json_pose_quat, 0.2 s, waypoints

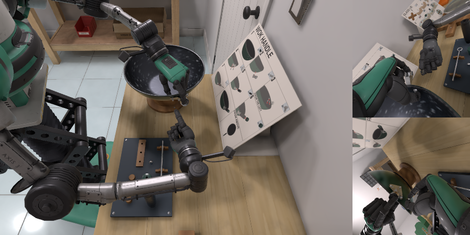R 464 -199 132, -10 92 39, 19 40 -90, 0, tips 16 36 124, 16 57 125, 6 45 66, -10 42 59, -21 41 54. L 476 -150 154, 11 -20 -97, -47 85 -23, 32, tips 15 -13 124, 15 -76 125, 6 -45 63, -10 -43 56, -22 -41 51. Base. Camera 341 -604 646, 17 60 -78, 96 -29 -1
{"right": {"position": [0.464, -0.199, 0.132], "rotation": [0.831, -0.545, -0.096, -0.052], "gripper": 0.000, "thumb": [0.016, 0.036, 0.124], "index": [0.016, 0.057, 0.125], "middle": [0.006, 0.045, 0.066], "ring": [-0.010, 0.042, 0.059], "little": [-0.021, 0.041, 0.054]}, "left": {"position": [0.476, -0.150, 0.154], "rotation": [0.028, -0.248, 0.962, -0.111], "gripper": 0.032, "thumb": [0.015, -0.013, 0.124], "index": [0.015, -0.076, 0.125], "middle": [0.006, -0.045, 0.063], "ring": [-0.010, -0.043, 0.056], "little": [-0.022, -0.041, 0.051]}, "base": [0.000, 0.000, 0.000]}

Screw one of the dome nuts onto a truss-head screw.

{"right": {"position": [0.461, -0.197, 0.128], "rotation": [0.837, -0.541, -0.063, -0.051], "thumb": [0.016, 0.039, 0.123], "index": [0.016, 0.053, 0.124], "middle": [0.006, 0.045, 0.067], "ring": [-0.011, 0.042, 0.059], "little": [-0.021, 0.040, 0.053]}, "left": {"rotation": [0.028, -0.247, 0.962, -0.111], "gripper": 0.017, "thumb": [0.016, -0.034, 0.121], "index": [0.017, -0.061, 0.123], "middle": [0.006, -0.045, 0.064], "ring": [-0.011, -0.043, 0.056], "little": [-0.022, -0.041, 0.052]}}
